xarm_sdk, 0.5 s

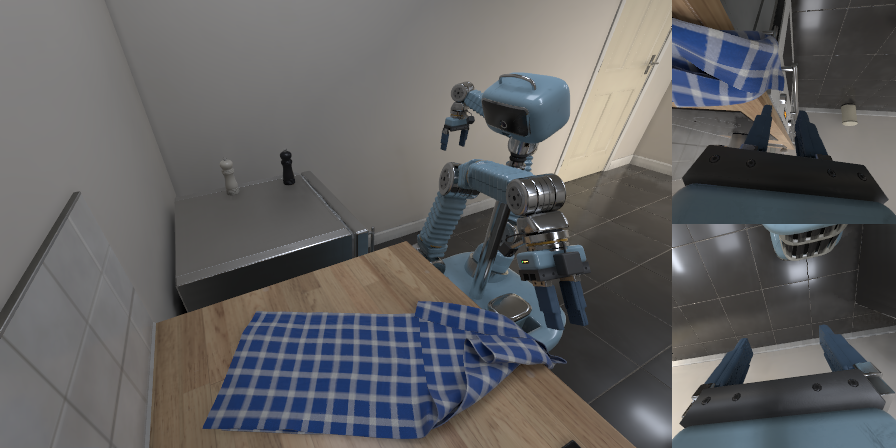R 424 -203 931, 0 0 -100, 0 100 0, 94. L -416 316 963, -65 16 -74, -26 -97 2, 34. Camera -575 806 1405, 77 -33 -55, -41 -91 -4
right.set_servo_cartesian([424.0, -202.8, 930.9, 180.0, -0.1, 179.9])
right.set_gripper_position(850)
left.set_servo_cartesian([-416.4, 316.0, 963.4, 178.6, 41.9, -15.8])
left.set_gripper_position(311)

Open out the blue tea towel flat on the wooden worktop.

left.set_servo_cartesian([-392.4, 394.0, 993.9, 179.6, 37.3, -22.4])
left.set_gripper_position(354)
